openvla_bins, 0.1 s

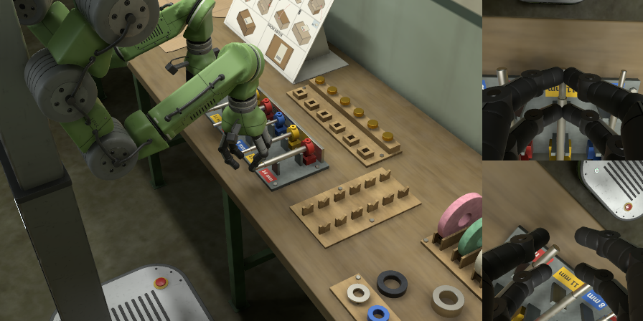R 11 -1 1414, 5 76 65, -96 -15 24, 21, tips 18 -18 147, 18 18 146, -18 18 147, -18 -18 147. L -91 -152 1595, 4 75 66, -48 -56 67, 0, tips 18 7 146, 18 -6 146, -18 -7 146, -18 6 146. Base. Camera 1001, -4 -76 -65

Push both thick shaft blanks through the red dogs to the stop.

124 130 126 130 158 154 42 128 128 128 128 128 128 128 128 128 128 128 128 126 138 116 128 128 128 1 128 128 128 128 128 128 128 128 128 128 128 128 128 128 128
